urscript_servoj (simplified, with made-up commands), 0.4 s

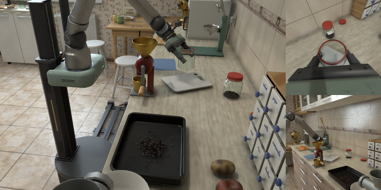R joints 29 24 33 117 -108 30 121, 637 -79 155, 71 -32 -63, -45 -89 -5, 79. Torso joints 529. Base. Camera 580 -1217 574, -12 86 -49, 99 14 1
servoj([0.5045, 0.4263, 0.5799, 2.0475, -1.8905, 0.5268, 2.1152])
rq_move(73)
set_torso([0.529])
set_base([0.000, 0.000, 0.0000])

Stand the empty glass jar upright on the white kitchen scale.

servoj([0.5074, 0.5077, 0.5831, 2.0837, -2.1197, 0.5807, 2.2264])
rq_move(96)
